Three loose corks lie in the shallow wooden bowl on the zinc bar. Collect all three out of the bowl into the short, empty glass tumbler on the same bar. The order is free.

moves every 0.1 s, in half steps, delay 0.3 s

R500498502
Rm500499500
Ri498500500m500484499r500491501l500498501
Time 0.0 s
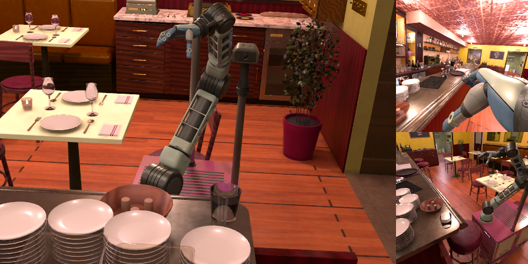C524 R487596632472569433408460498081t513490603i518589604m503590605r489590602l476588586e526654735

Ri496500500m500463488r500464495l502480506
Ri496500500m501453468r502446473l505455497
Ri497500500m502464463r502456456l506448473
Rm501484473l504467460
Rm501496488l502489468
Rm500499494l500500488
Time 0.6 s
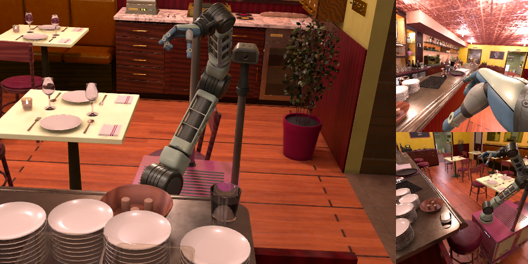C524 R487596632472569433408460498063t513490603i514589604m504541578r491536578l481543583e526654734

R498500500t500501500m500500496r500501495l500501496
R498504484503496504500t500509501i500492501r500501496
R497512458505488507500t500513501i500489501
R497518432508482513500t500514501i500487501
R496522413511476517500t500508501i500492501m500500499l500500499
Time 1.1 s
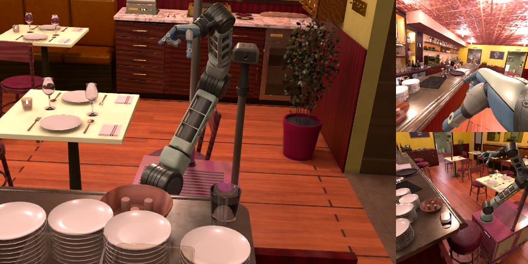C524 R487596632472568433408460497060t513490603i513588604m505537563r491533557l482533551e526654735

R497524403513472520500t501523499i501476499m500500497r500500498l500500498
R495522404513470520500t500507500i500494500m500499500r500500499l501500500
R498520407513470518500t501521497i501481497m500500499r500500498l501500499
R496520408513472520500t499490500i499511500m500500502r500500501l500500501
R496518412513472520500m500500501
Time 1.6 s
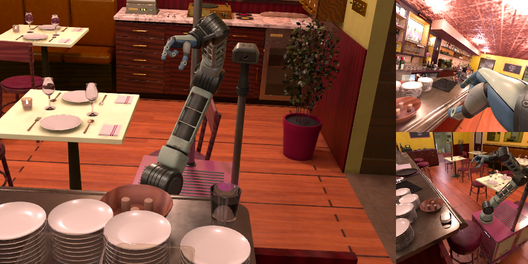C524 R486602608476572435420447472021t513516605i514562605m505537561r491534554l482533549e516647730

R497516415513472518500
R495516418513472518500
R496516422513470520500
R496516424513470520500
R495514428513472518500
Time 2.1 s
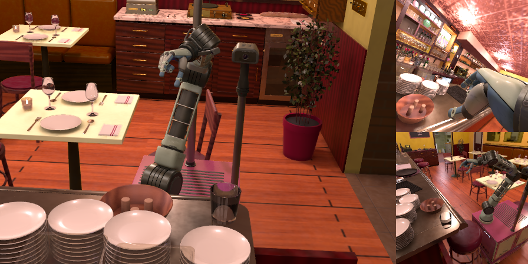C524 R485607584479576439441440445036t512507605i512573606m505536563r491534555l482533550e503638719

R495516430513472520500
R495518432513472520500
R496516436513472518500
R496516438513472518500
R495516442513472518500
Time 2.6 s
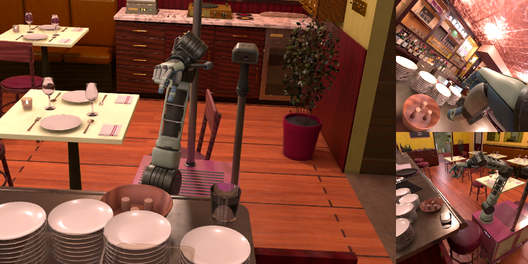C524 R483612563480581444470441425037t512506605i512573605m505536563r491534555l482533550e489631706

R495518444513470520500
R496520448513472520500
R496520450513472520500
R495522454513472518500
R495524456513472520500
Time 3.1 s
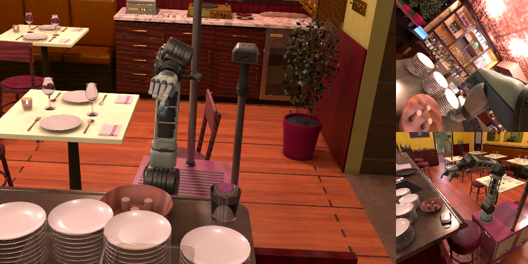C524 R482618547480584450503449414037t512506605i512573605m505536563r491534555l482533550e479627690

R495526458513472520500
R494528460513470520500
R494528464513470520500
R495532466513472520500
R493534471513472518500
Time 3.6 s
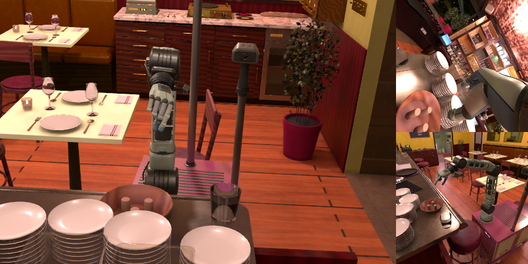C524 R480625535477586455534464413037t512506605i512573605m505536563r491534555l482533550e476627676

R494536473513472520500
R494540475513472520500
R493542479513472520500
R493548481513472518500
R493556483513474518500
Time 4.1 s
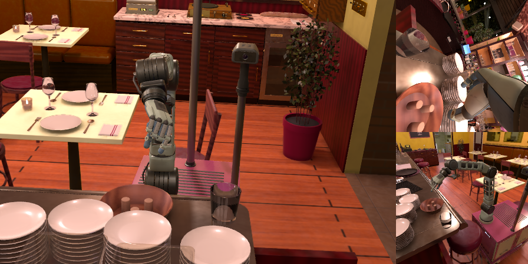C524 R478635526472587459562484423037t512506605i512573605m505536563r491534555l482533550e475628663

R492558487510482515500
R493556491505492505500
R495544497
R500528500
R500512502
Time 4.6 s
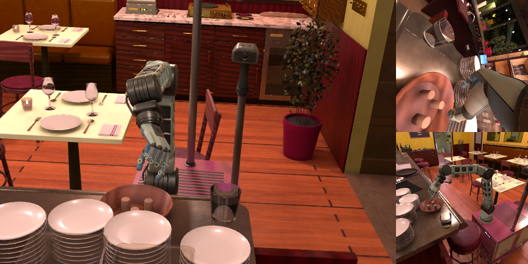C524 R476650522468587462577500436037t512506605i512573605m505536563r491534555l482533550e475629656

hold
hold
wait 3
R501494504
hold
R501496504
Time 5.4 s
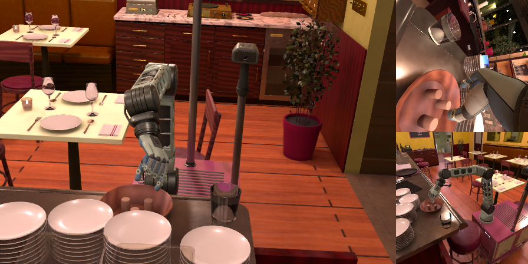C524 R476655521468587462576500436037t512506605i512573605m505536563r491534555l482533550e475629656

hold
hold
R505524503t500504500i500496500
R507550505
R507558505i500496500
R505552505t500503500i500495500
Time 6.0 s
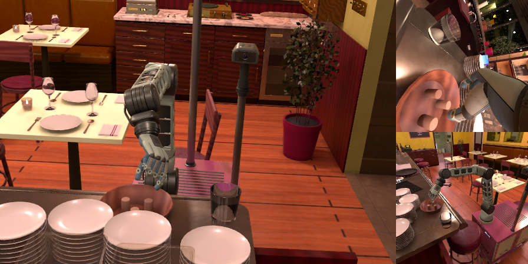C524 R476656522468587462576500436036t512506605i512572605m505536563r491534555l482533550e475629657

R503542504t500503500i500495500
R501530504t500503500i500495500
R500514502t500504500i500495500
Rt500504500i500494500
Rt500504500i500494500
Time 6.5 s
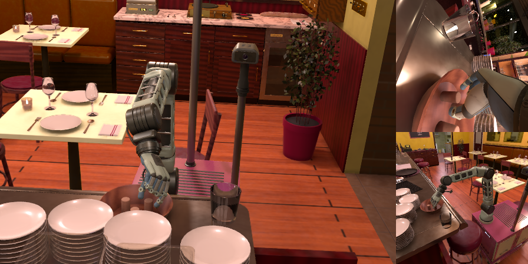C524 R477669522468587462576500436028t512511605i513565606m505536562r491534555l482533550e475628659

Rt500505500i500494500
Rt500505500i500494500
Rt500505500i500494500
Rt500505500i500494500
Rt500506500i500494500
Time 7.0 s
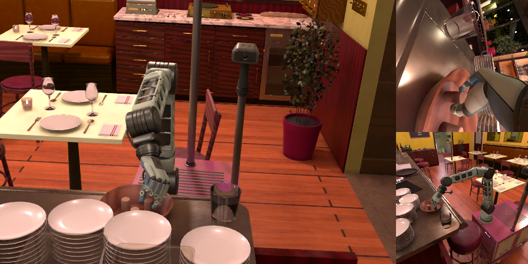C524 R477670522468587462576500436016t513518605i513557606m505536562r491534555l482533550e475628659

Rt500501500i500496500
Rt500506499i501494498m500500499l501500499
R503492504t501510497i502489496m500500498r500500498l501500498
R503468504t501514496i502488495m500500497
R502442502500498500500r500500497l501500498
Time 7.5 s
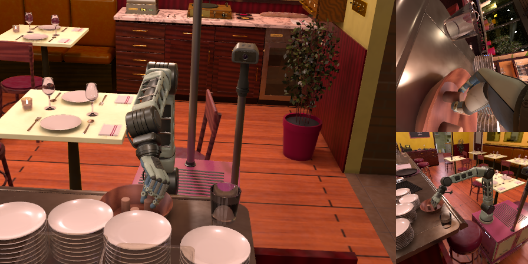C524 R477670522468587462576500436011t512520605i513552606m505536562r491534555l482533550e475628659

R507432503500488500500t501515496i502487496m500500497l500500498
R511436502498478500500r500500498
R517442503496470501500m500500497r500500498l500500498
R521450505498466500500
R527458504498464500500t502514497m500500497r500500498l500501498
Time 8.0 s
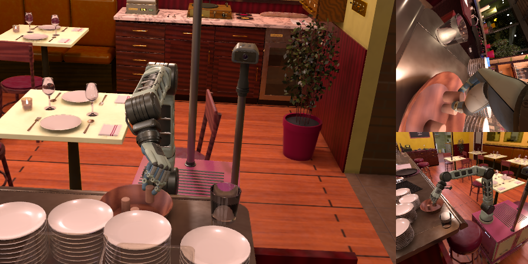C524 R478657522472587459582499442010t512522604i513551606m505537558r492534552l482533547e475629657

R533466503498464500500
R541472504498464500500m500500498r500501498l500501498
R547480503496464501500m500500498r500501498
R547490501496464501500
R549494502498464500500
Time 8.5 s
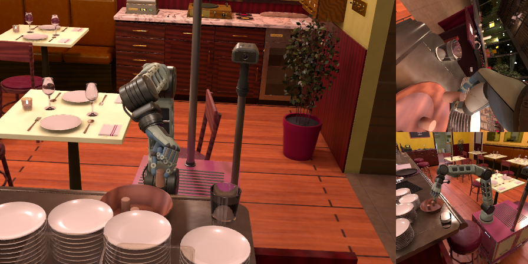C524 R487646522487586450596499473010t512522605i513551606m505537555r492534549l482534544e473630651

R549496502498466500500m500501499r500501499l500501499
R549498502498466500500
R549498502498464500500
R549500502498464498500
R549498502498464498500
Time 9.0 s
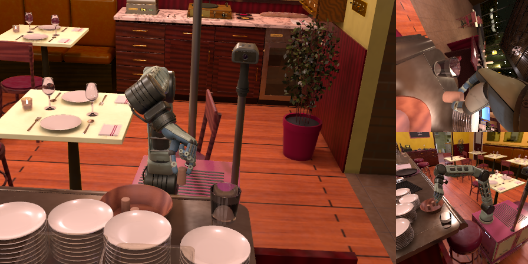C524 R500645522503584446600500506010t512522605i513551606m505538553r492535547l482535543e473632643

R549498502498464500500
R549500500498466500500
R551500502498466500500
R549500502498468500500e515520455
R549500502498472500500
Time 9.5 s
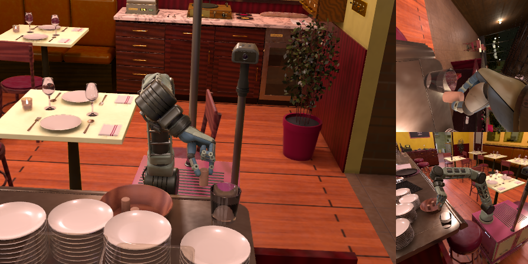C524 R513645522520583448593500536010t512522605i513551606m505538553r492535547l481536543e473635635

R547500501498484500500
R536500500
R521502503
hold
hold
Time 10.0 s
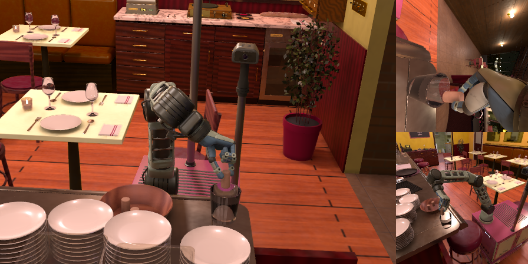C524 R526646522531582453583501556010t512522605i513551606m505538553r492535547l481536543e477640624

hold
R505516503502488498500
R507536503502476498500
R504546499502470498500
R500538502502472498500
R500534502502484498500
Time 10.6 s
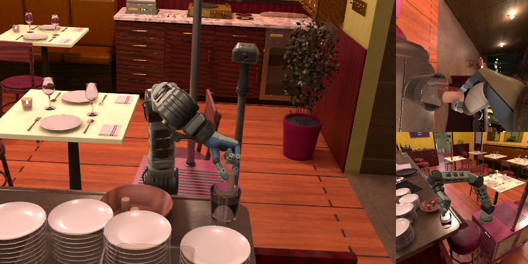C524 R528649522535583455579500561010t512522605i513551606m505538553r492535547l481536543e477641622

R501526504
R500514502
hold
hold
hold
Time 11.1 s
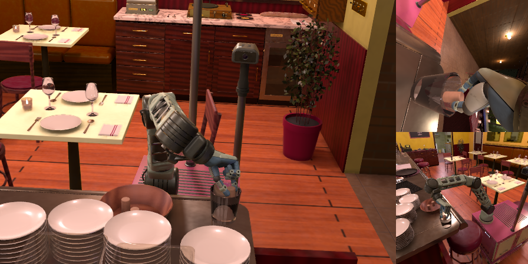C524 R529659522543582462569498573010t512522605i513551606m505538553r492535547l481536543e476643619

R500502502t501507498i501493498
R500504502t501500500i500499500
Rt500498500i500501500
Rt500498500i500503500
Rt500497500i500504500
Rt500496500i500508500m500500502r500500501l500500501
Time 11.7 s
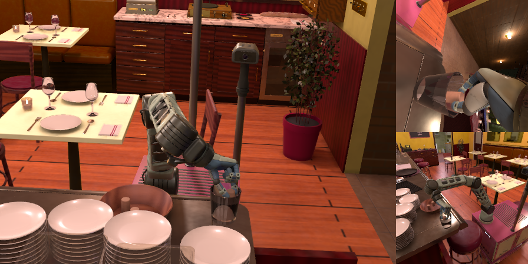C524 R529660522542582462569498573012t513520605i513552606m505538553r492535547l481536543e476643619

Rt500499500i500506500m500501503l501498504
Rt500501499i500503499m500499504r500499505l500499503
Rm500500505r500499504l500498504
R498496502t500499500i500503500m500500505l500500503
R494476503500502500500t500493500i500508500m500500502r500500502l500500501
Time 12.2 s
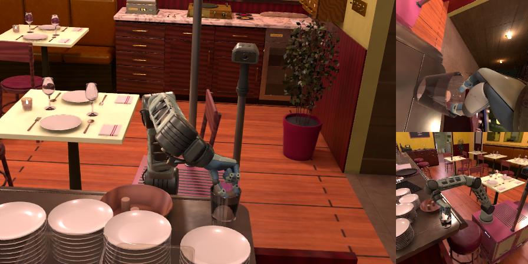C524 R529660522542582462569498573020t512517605i513560606m505538555r492535548l482534545e476643619

R488456502500506500500m500500502l500500501
R475456498500518502500m500499503r500500502l500500501
R463470496502532502500
R455480497502538500500r500500502l501499502
R455488495502538500500
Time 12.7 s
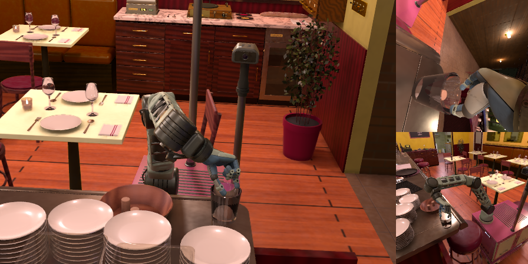C524 R527654522541582461571498570027t512513604i513566605m505537560r492534553l481534548e476643619

R452492493500538502500
R452494493500538502500
R451496496502538500500
R455498495502536500500
R454496493500538502500
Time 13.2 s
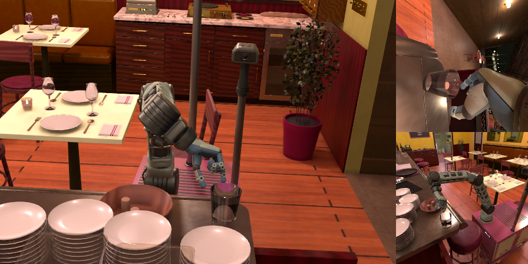C524 R514651519524584451591498541028t513511604i513567605m505537563r492534555l482533550e473637630

R454496493500538502500
R453496495502538502500
R452498493502538500500
R454496493500538500500
R454496493500538502500
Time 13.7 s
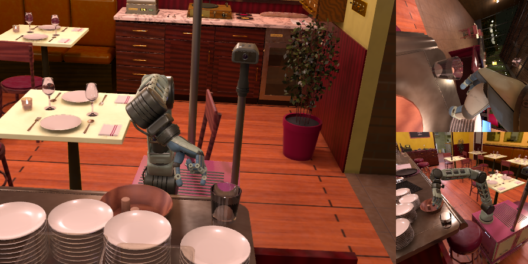C524 R500651517505585447600498506028t513511604i513567605m505537563r492534555l482533550e473633639

R452496493502538502500
R454498493502538502500
R454500493500538502500
R454502493500538502500
R454508493502538502500
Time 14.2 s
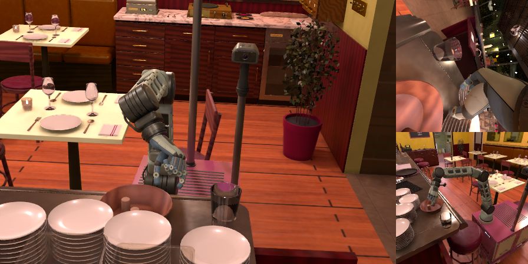C524 R486651514486586450596498471028t513511604i513567605m505537563r492534555l482533550e473632644

R458516492502538500500
R460526492500532500500
R469536495500524502500
R479538497500514502500
R490536500
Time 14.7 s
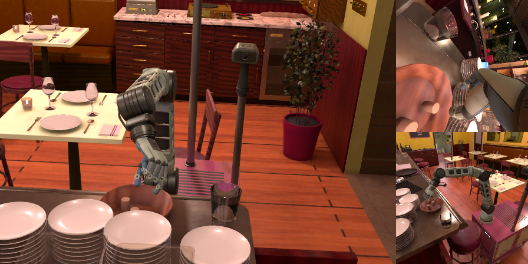C524 R473654512470586460579499439028t513511604i513567605m505537563r492534555l482533550e474631647

R496520503
R501504504
hold
hold
R500518502t500504500i500496500
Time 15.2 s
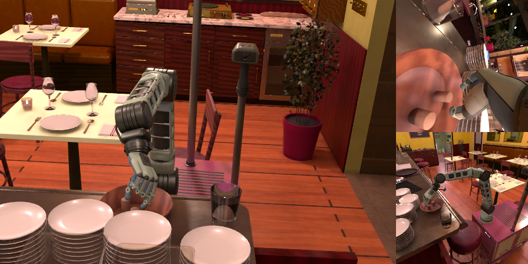C524 R469662511466586463574500433028t513511604i513567605m505537563r492534555l482533550e474631647

R500534502t500505500i500495500
R500534502t500505500
R500524502t500504500i500495500
Rt500504500i500495500
R500502502t500504500i500495500
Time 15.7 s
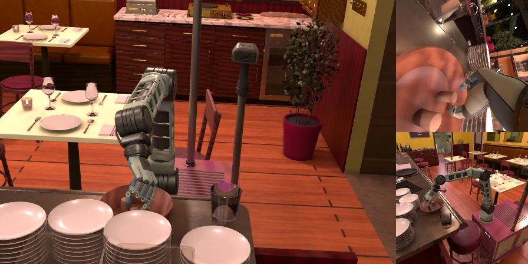C524 R469667511466586463574500433023t513515604i513564605m505537563r492534555l482533550e474631648

Rt500504500i500495500
Rt500504500i500495500
R502496502t500504500i500495500
Rt500504500i500495500
Rt500499500i500498500
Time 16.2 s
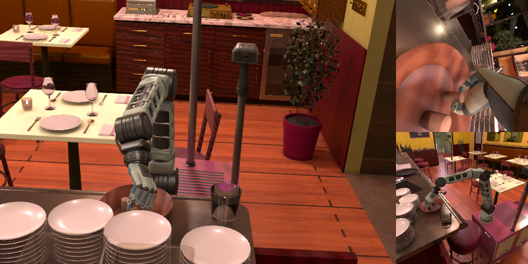C524 R469670511466586463574500433014t513520604i513557605m505537563r492534555l482533550e474631648

Rt500504499i500495498m500500499l500500499
R500492502t501509498i501491497m500500497r500500498l500500498
R500468502t501513496i501489496
R503440504500502500500m500500497r500500498l501500498
R513418506500506500500t501513497i502489497m500500497r500500498l501501498
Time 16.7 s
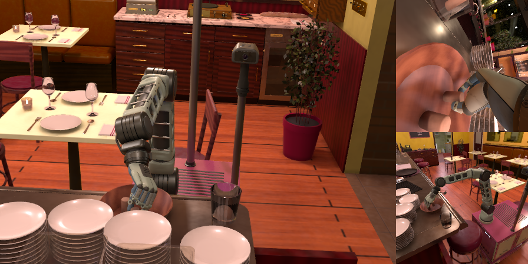C524 R469670511466586463574500433011t513521604i513553605m505537562r492534555l482533550e474631648

R528412508498510502500t501512497r500500498
R551418512496514503500m500500497r500500498l500500498
R572436517496516503500
R588458520496518503500m500500497r500500498l500500498
R596480521497518505500
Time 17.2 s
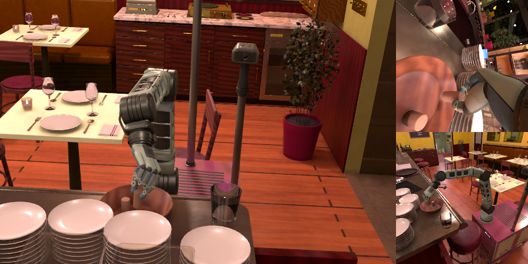C524 R473652512463586464570500429009t513523604i513553605m505537558r492534552l483534547e476631648

R603492522497516505500
R605496524496516503500t500511497m500501498r500501498l500501498
R599498525498518502500
R595500524498518502500
R586500519498514502500
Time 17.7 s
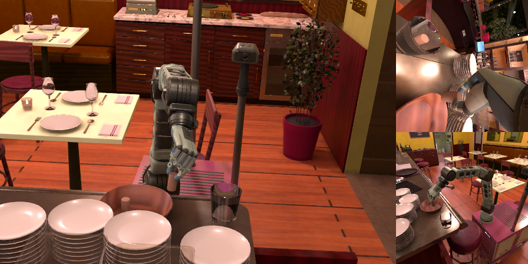C524 R498645517455583468558500419009t513523604i513553605m505537554r492534550l482533545e483630651

R569500515498510502500t501511497r499501499l500501499
R553502514
R538500512
R519500507
hold
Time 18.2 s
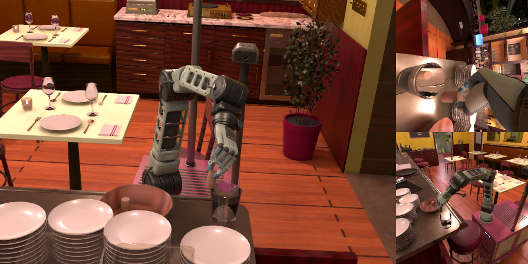C524 R520645522449582473547500412010t512523604i513553605m505538553r492535548l482535543e490631649

hold
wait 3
R498498502
hold
R498498502
hold
